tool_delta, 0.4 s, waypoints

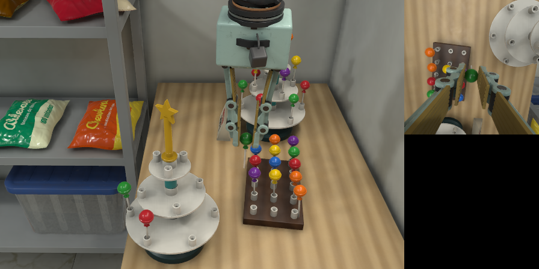R 88 473 672, 1 100 3, -99 0 15, 25. Base. Camera 704, 0 58 82, 100 0 0

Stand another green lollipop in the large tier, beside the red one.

R636560508493503459499 B500500500
